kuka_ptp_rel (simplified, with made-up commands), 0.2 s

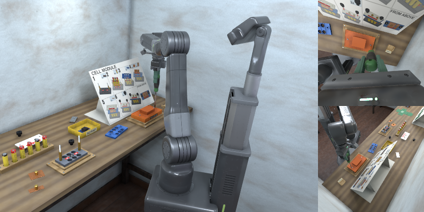R joints 61 28 64 -1 86 124, 257 -490 1034, -1 -2 -100, -8 -100 2, 31. Torso joints 342. Base. Camera 15 1059 1587, 12 -90 -41, -98 -17 8

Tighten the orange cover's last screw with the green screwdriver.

PTP_REL {A1 -0.17, A2 0.34, A3 -0.47, A4 -0.18, A5 0.43, A6 24.87}
GRIP(21.5)
